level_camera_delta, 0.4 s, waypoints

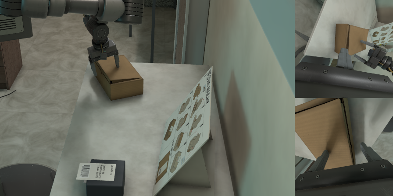R -150 920 1653, 12 97 21, -90 19 -39, 92. L -187 871 1848, 39 69 -60, 17 -70 -70, 0. Base. Camera 1010, 2 54 84, 100 -3 0

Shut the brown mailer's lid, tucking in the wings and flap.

R499512499499500503499 L500500500 B500500500
